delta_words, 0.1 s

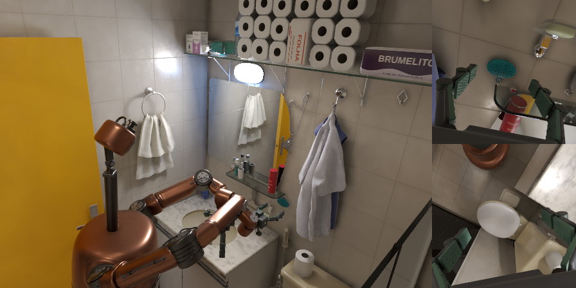R 58 971 1135, 0 100 0, 4 0 100, 138. L 379 1015 1519, 71 0 70, -70 1 71, 108. Camera 1258, 1 37 93, 100 -3 0

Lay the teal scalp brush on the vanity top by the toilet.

R right 0 L right 3 up 1 away 2 cw 2
